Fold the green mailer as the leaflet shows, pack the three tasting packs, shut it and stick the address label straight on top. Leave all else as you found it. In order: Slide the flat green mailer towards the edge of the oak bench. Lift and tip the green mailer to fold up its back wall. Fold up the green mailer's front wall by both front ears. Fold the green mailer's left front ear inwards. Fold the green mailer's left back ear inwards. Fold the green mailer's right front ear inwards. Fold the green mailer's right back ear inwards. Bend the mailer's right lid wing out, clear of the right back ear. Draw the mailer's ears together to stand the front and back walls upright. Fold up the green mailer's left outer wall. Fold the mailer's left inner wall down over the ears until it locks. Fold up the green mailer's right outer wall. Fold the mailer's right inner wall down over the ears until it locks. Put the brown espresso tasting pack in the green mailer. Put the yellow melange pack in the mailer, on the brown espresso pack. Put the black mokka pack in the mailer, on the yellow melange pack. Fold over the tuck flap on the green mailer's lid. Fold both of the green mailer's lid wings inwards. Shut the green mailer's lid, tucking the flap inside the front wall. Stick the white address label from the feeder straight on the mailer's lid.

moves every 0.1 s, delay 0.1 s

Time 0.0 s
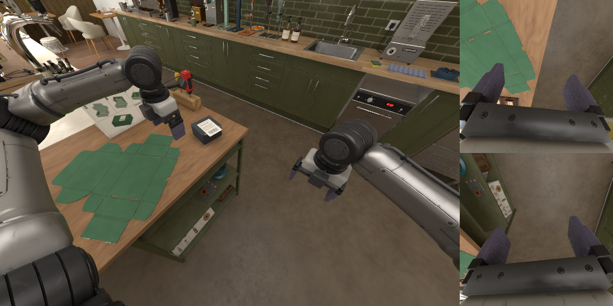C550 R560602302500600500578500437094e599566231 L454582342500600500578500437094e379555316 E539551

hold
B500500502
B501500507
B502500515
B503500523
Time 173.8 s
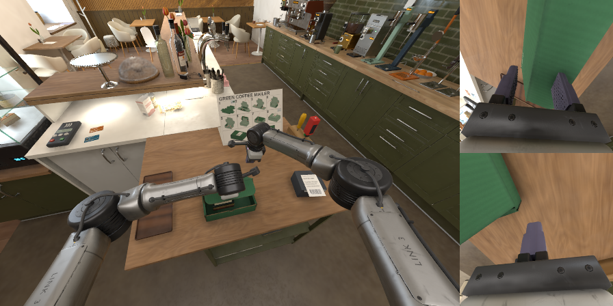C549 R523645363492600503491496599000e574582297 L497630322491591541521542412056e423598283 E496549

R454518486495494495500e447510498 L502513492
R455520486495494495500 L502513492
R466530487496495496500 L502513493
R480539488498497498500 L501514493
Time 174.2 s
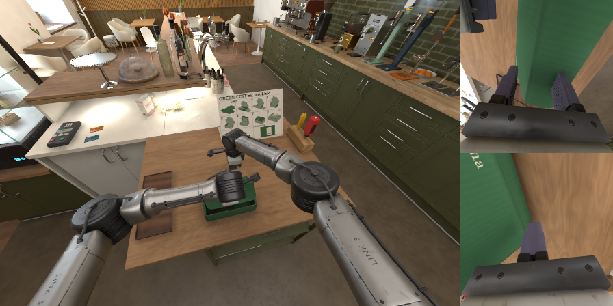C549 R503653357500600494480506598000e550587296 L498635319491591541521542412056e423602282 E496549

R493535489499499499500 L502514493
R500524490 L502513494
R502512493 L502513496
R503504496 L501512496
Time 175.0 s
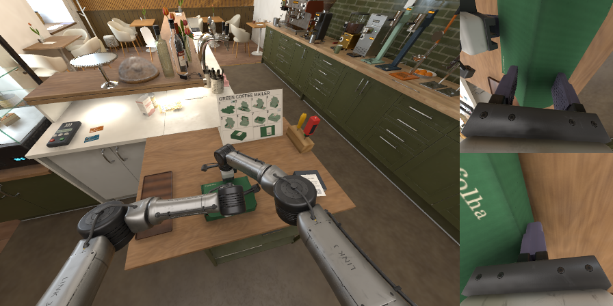C549 R498668351502600492478509597000e544596293 L499644314491591541521542412056e423607280 E496549

hold
L500502501
L499505502
L499508505
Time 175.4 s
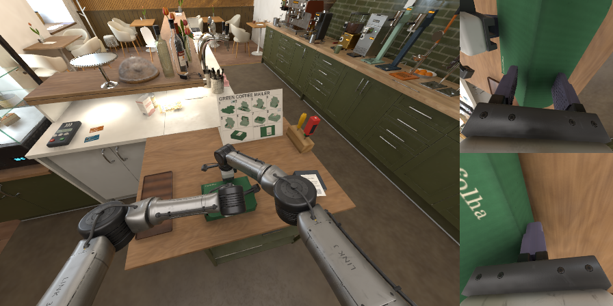C549 R498668351502600492478509597000e544596293 L499645315491591541521542412056e423607280 E496549

L498510508
L497510510
L497510511
L497511510
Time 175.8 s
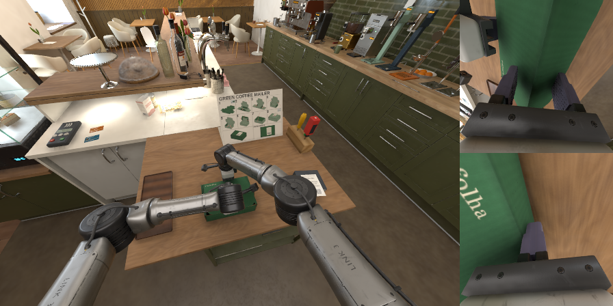C549 R498668351502600492478509597000e544596293 L498649318491591540521541411056e423609279 E496549

L498512507
L499513503
L500513500
L500510499
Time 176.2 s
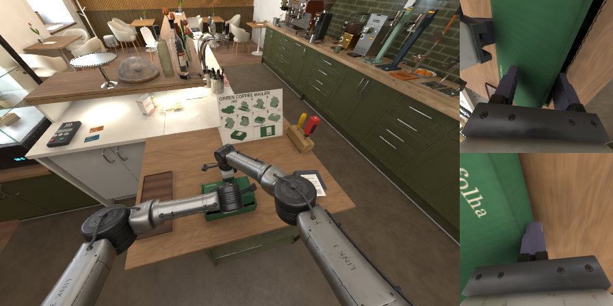C549 R498668351502600492478509597000e544596293 L498654320491591540521541411056e423610279 E496549

L500506500
hold
hold
L499502500500500500500
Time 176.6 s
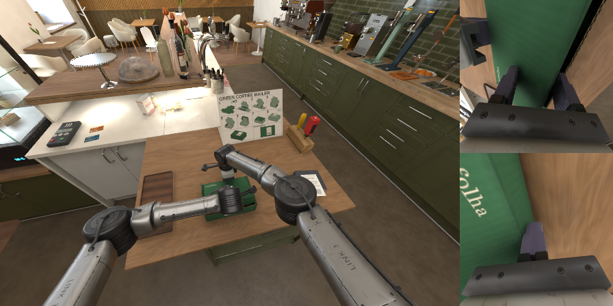C549 R498668351502600492478509597000e544596293 L498655319490591541521542412057e424612278 E496549

hold
L499502500500500500527
L500502499
L500503498
L501504495
L501505492
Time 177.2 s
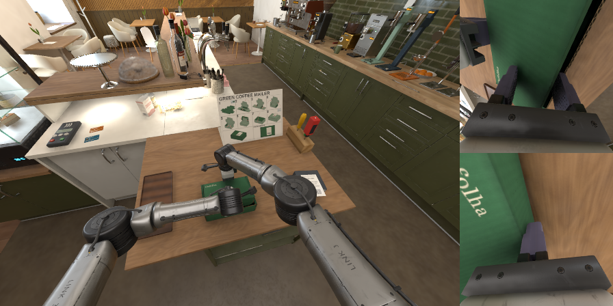C549 R498668351502600492478509597000e544596293 L498656319490590542520543412061e424612278 E496549

L501504494
R500498500 L501502496
R499492503 L501502497
R499483507 L501504498
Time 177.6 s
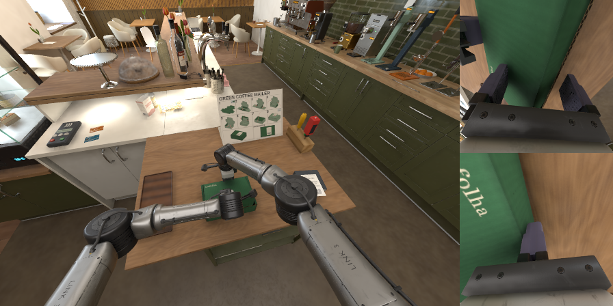C549 R498668351502600492478509597000e544596293 L498658317490591541520543412084e424613277 E496549

R499470512501500500500 L501509497
R503461515502500500526 L501514495
R517466514505500501500e528475510 L501515495e501504498
R533477511509500502500e554476511 L501514496
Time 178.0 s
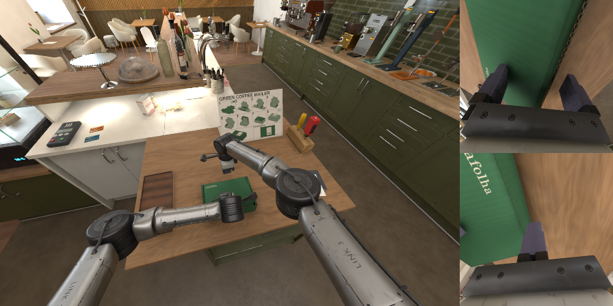C549 R498656356502600493478507597000e544590294 L499660316490590542520543412084e424615277 E496549

R545486508512500503500e566480508 L501513498
R548490506513500504500e568484501 L501511498
R550491505514500504500e568486494 L501508499
R550492504515500504500e562488491 L501505499
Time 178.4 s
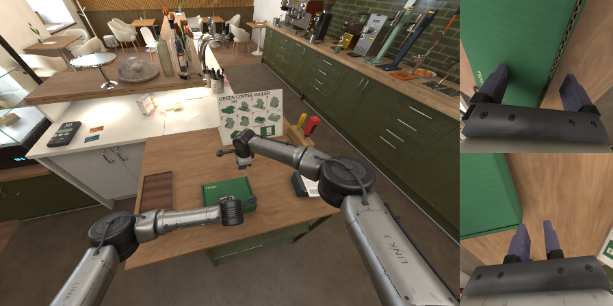C549 R518648360497599513478487597026e570581297 L499666315490590542520543412084e424616276 E496549

R545494501516500503500
R539495497517501503500
R530497491518501503500 L500496499
R523499488518501503500 L500487499499500500460
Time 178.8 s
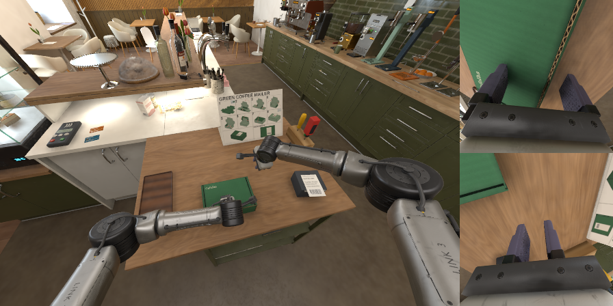C549 R537645360493592538480462590026e595577292 L499666315490590542521543412084e424617276 E496549

R516501486517501503500 L495474501498500499460
R513501485517501504500 L489463504497500499460
R513501484518501504500 L476466507493500499500
R514501484518501503500 L464475508489500498460
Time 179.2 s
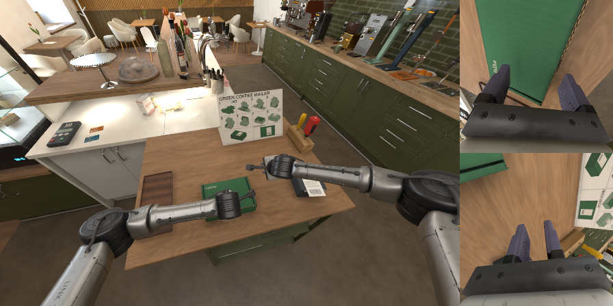C549 R543645354490581558483441579026e611578284 L497656315491591540521540411078e421612277 E496549

R513501484518501503500e523518481 L457481509488500497460
R512501485518502503500e521518481 L455483510488500497460
R514500484518502503500e519521480 L455483511487500497460
R514500484519501503500e518521479 L456482511487500497460
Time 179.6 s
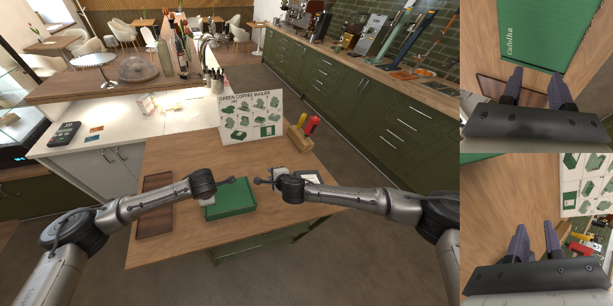C549 R549645347488562578488421560026e622585276 L479646319495597523522524405042e407606275 E496549

R514500484519501503500 L458483510488500498467
R514500484518501503500 L461485509489500498500
R515500483518502503500 L470489507492500498500
R517500482518502503500 L481492504495500499500
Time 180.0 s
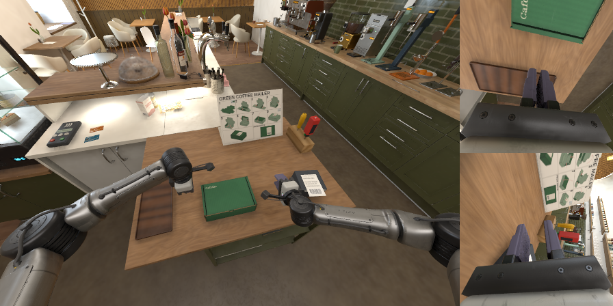C549 R555645340487537592493407537026e629594266 L461639323499600505522505403006e397600271 E496549

R525503479518502502500 L490496502497500500500
R534506476517503502500
R540509475513503502500e518503472
R544511477508503501500e518497473
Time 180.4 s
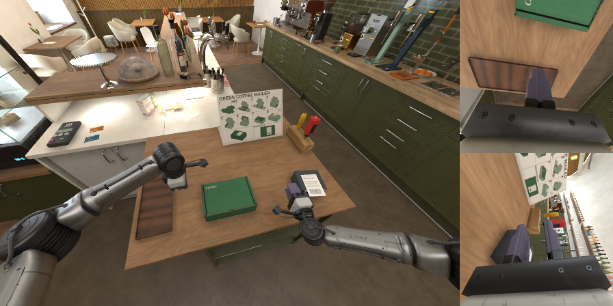C549 R568646329490510599499400509026e636601255 L455637325500600500522500403000e395598271 E496549

R546512480505503500500e518494473
R546514480504503500500e517492474
R544513480503503501500
R541512482502503501500
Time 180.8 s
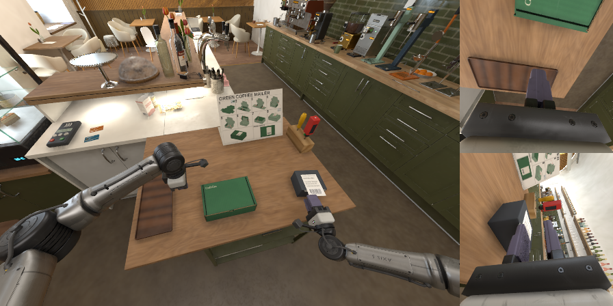C549 R588652319494502600500400502026e643598243 L456637325500600500522500403000e395598271 E496549

R532509486
R521506491501502500500
R511503496 L500500500
R503501499
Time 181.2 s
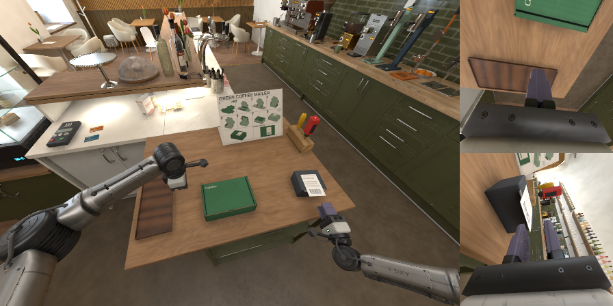C549 R600655314497500600500400500026e647596236 L456637325500600500522500403000e395598271 E496549

hold
hold
R500505506
R499510513
R498512521
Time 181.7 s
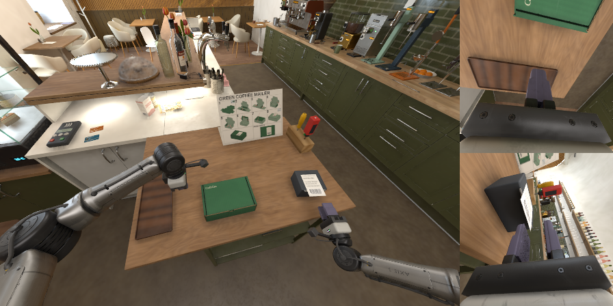C549 R600656314497500600500400500026e647596236 L456637325500600500522500403000e395598271 E496549

R498512526
R499508525
R500503520500500500474
R500500514e496499509
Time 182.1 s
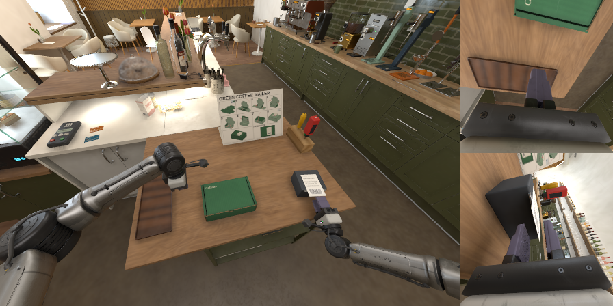C549 R600661325497500600500400500026e643601242 L456637325500600500522500403000e395598271 E496549

R500500508
R500499504
hold
hold
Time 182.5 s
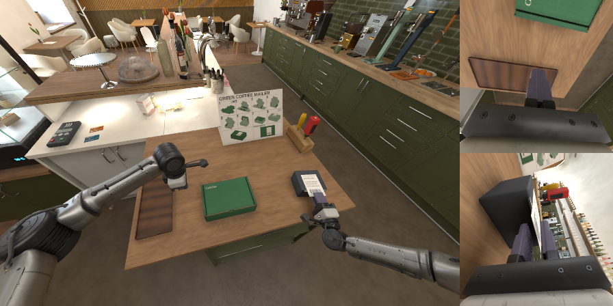C549 R600661329497500600500400500013e642601245 L456637325500600500522500403000e395598271 E496549

R500500500
hold
hold
R500496499
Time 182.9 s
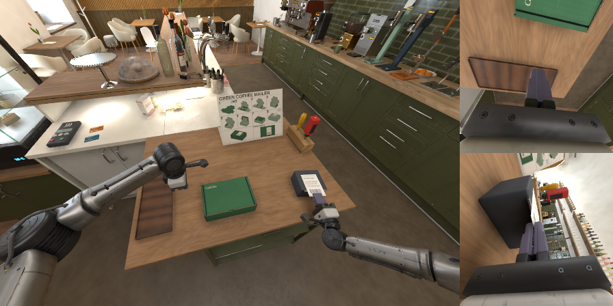C549 R600661329497500600500400500000e642601245 L456637325500600500522500403000e395598271 E496549

R500490497
R500480489
R497473482500499500500
R482476485500497500500
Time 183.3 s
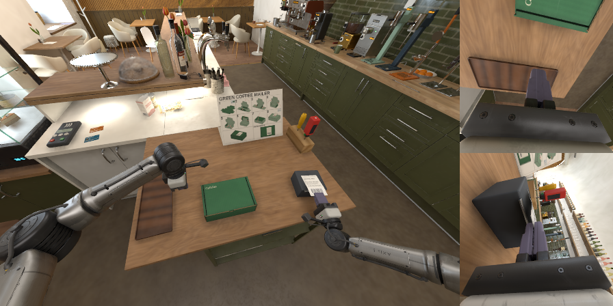C549 R600656327497500600500400500000e644598242 L456637325500600500522500403000e395598271 E496549

R463484493500495500500
R450491501500494500500e490506518
R447496505500493500500
R447498507501493500500
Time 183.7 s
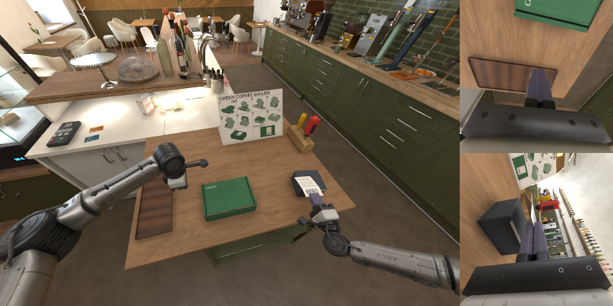C549 R586649323491500600500400500000e644597243 L456637325500600500522500403000e395598271 E496549

R447500505500494500500
R447499503500495500500e477516526
R447500501500496500500e474516527 L501500501
R447501498500497500500e471518526 L507501504
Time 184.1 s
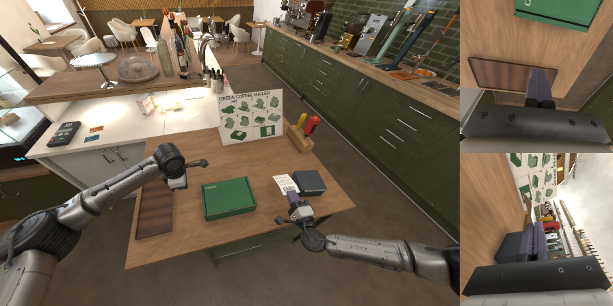C549 R563648325482500598500400500000e635604254 L456637325500600500522500403000e395598271 E496549

R448502496e468520524 L515502507
R449503495e466520523 L526504512
R449503494e463521521 L532505516
R449503493e461521519 L527505514
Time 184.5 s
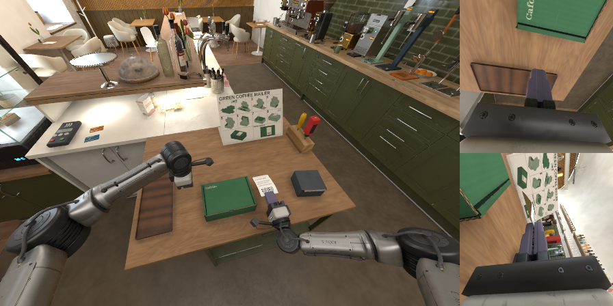C549 R542649324479500598500400500000e621612265 L460638327500600500522500403000e401599274 E496549

R449503493e459521516 L518503508
R450503493e459519514 L508502503
R454503494e461516512
R466503495
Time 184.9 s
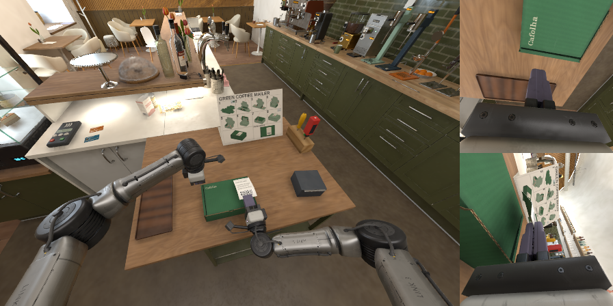C549 R517650321479500598500400500000e603622272 L471640332500600500522500403000e409599278 E496549

R480501497
R492500499
R498500500
hold
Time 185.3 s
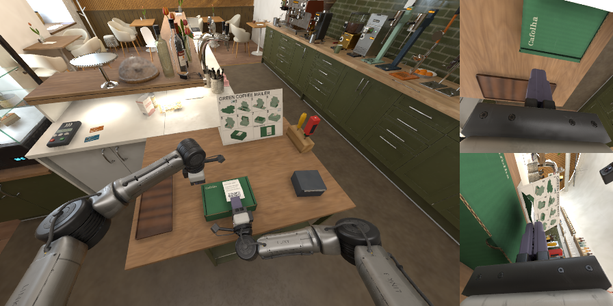C549 R507651320479500598500400500000e594625275 L471639332500600500522500403000e409599278 E496549

L500500500
L502500501
R500502500 L509502503
R499505500 L518506505
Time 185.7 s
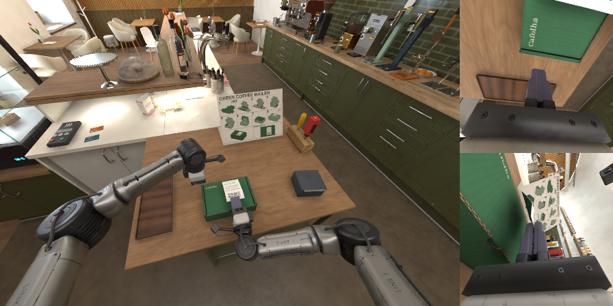C549 R507651320479500598500400500000e594625275 L471639332500600500522500403000e410599278 E496549

R498510499 L532511509
R498513498 L544514512
R500512498 L550515514
R500508499 L549518513e551500510
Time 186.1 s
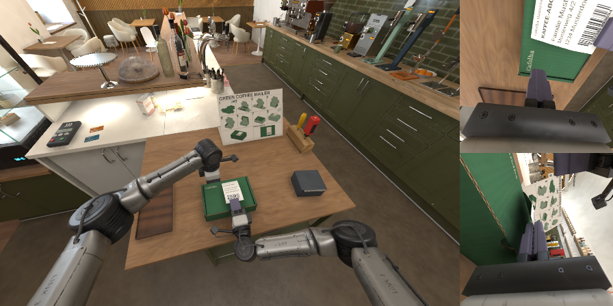C549 R506655319479500598500400500000e593627274 L487644337500600500522500403000e422601282 E496549

R500505499 L539528511
R499504499 L527536508
L513534503
L504525501
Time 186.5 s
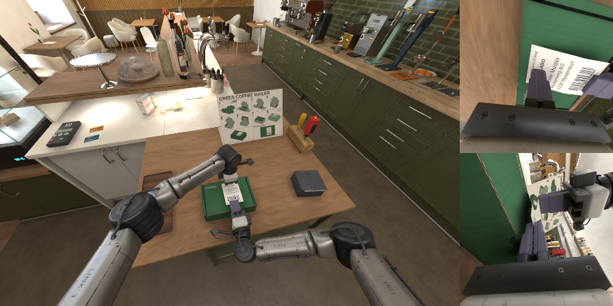C549 R506657319479500598500400500000e592629273 L502657341500600499522499403000e442603284 E496549

L500515501
L500508501
L499508500
hold
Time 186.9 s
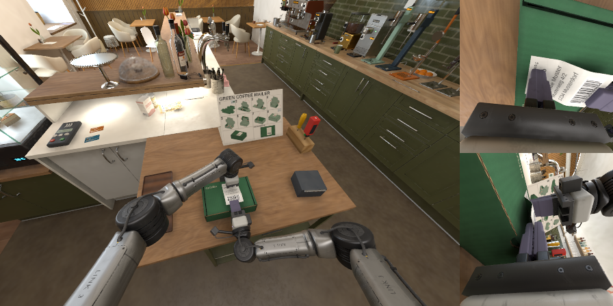C549 R506658319479500598500400500000e592629273 L502661341500600500522500402000e445606283 E496549

hold
R501500498500499500513
hold
hold
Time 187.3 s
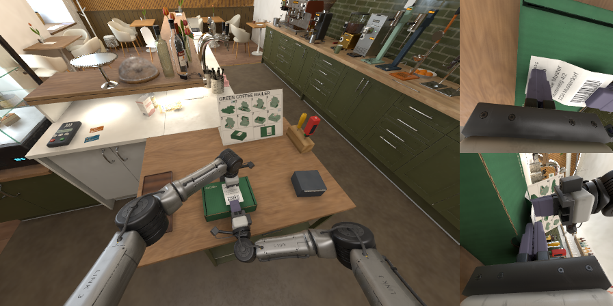C549 R506658319479500598500400500000e592629273 L502661341500600500522500403000e445606283 E496549

R500499498 L499508499500501500500
hold
hold
hold
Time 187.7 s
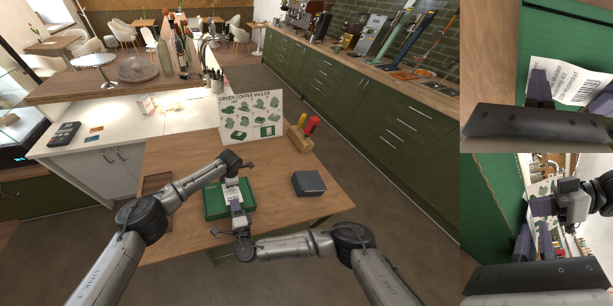C549 R506657319479500598500400500012e592628273 L502661341500600500522500402000e445606283 E496549

hold
R501503497
R501502495
R503501487e502500499
R506500474e506502495
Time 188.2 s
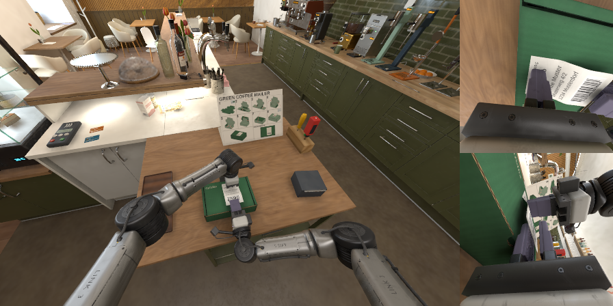C549 R506657319479500598500400500013e593628273 L502661341500600500522500402000e445606283 E496549

R517498471499500500540e518500491
R531497480497499500540e532492489
R542496492496497499540e543482489 L499506499
R547496501495497499540e547474489 L499502499
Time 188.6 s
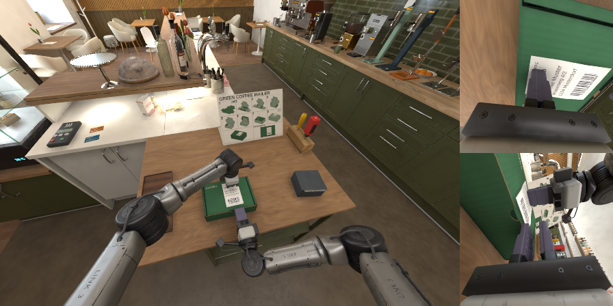C549 R513656309478502597500400502013e601628269 L502661341500600500522500402000e445606283 E496549

R548497505494497499540e546471487 L501498490
R547497506494496499500e545469483 L505495474
R546497506495496499500e541469481 L506498471
R544497506495497499500e536471480 L504506481
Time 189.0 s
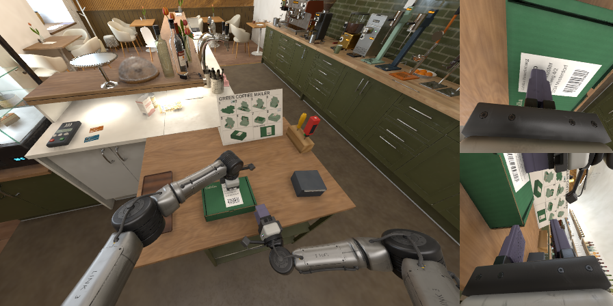C549 R534654310473511596498401511047e621615263 L503660336500600500522500402000e441607283 E496549

R536498506496498500500e528477482 L502510492
R524498504497498500500 L500508497
R512499502 L500508498
R505501499
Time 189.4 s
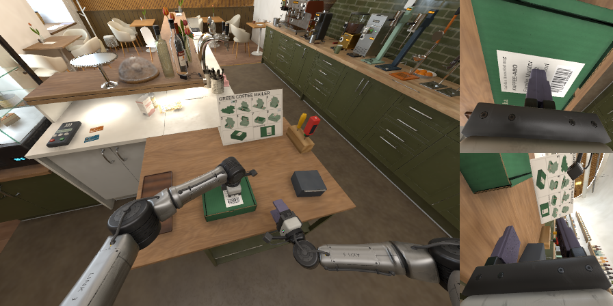C549 R549653313469517594497401517060e633605256 L504661331500600501522501402000e439609282 E496549

L500505498
L500501498
L502497489
L505494474
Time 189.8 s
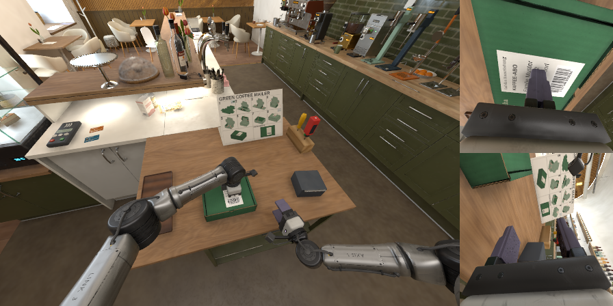C549 R551653313469517593496401517060e634604255 L504661331500600500522500402000e439609282 E496549

L506497473
L504507484
L501511495
L500508499
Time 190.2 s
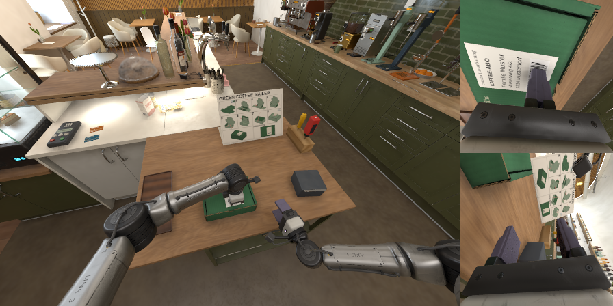C549 R551653313469517593496401517060e634604255 L506661321500600500522500402000e436612281 E496549

L500508499
hold
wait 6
L500501499499500500540
L500492499500500500540
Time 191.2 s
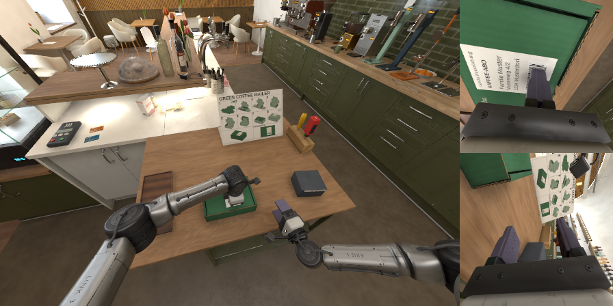C549 R551653313469517593496401517060e634604255 L506662321500600500522500402000e436612280 E496549

L497475499500500500540e493486505
R500499500 L491462499501500500540e486480506
L478465495502500500540
L465475490503500501540
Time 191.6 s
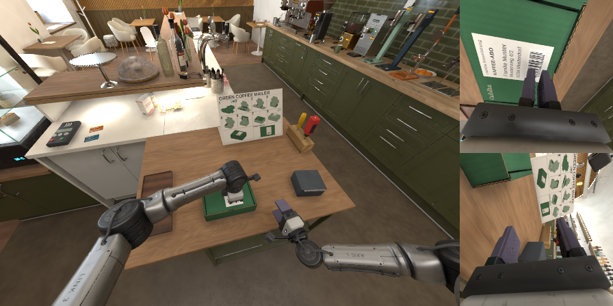C549 R551653313469517593496401517060e634604255 L505652321500600501522501402013e433607282 E496549

L457482487503500501538
L456484488504500501500
L456485488504500501500
L456485487504500501500
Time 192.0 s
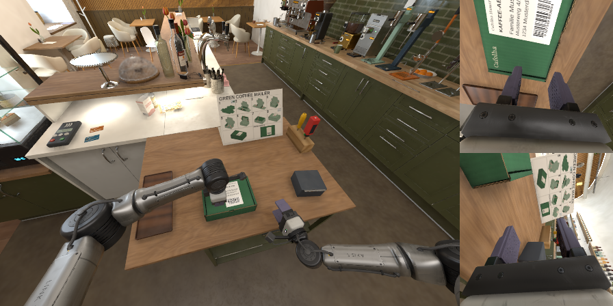C549 R551653312469517593496401517060e634604255 L488643316499600507522507403049e415604279 E496549

L456485487504500501500
L456485488504500501500
L458486489503500501500
L463488490503500501500
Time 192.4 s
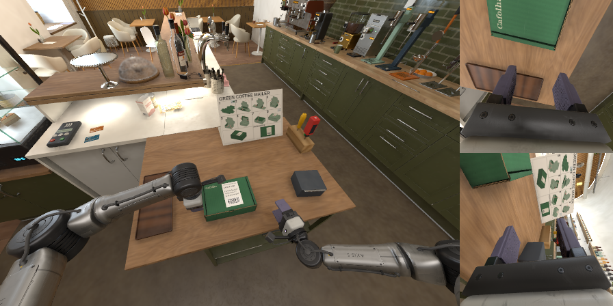C549 R551653313469517593496401517060e634604255 L469636310498599513522514403060e396601270 E496549

L474492492502500501500
L484495495501500501500e486492491
L492498498
hold
